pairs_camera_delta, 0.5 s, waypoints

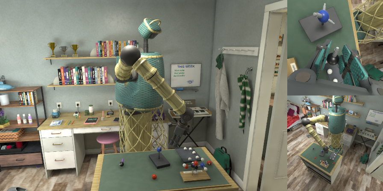R 204 307 1304, -24 84 49, 39 -38 84, 30. Camera 769, -1 -97 -25

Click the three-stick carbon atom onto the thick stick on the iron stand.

position x=-47 y=-19 z=-31 rotation rx=+2.9 ry=+17.6 rz=+12.9 grip=-30
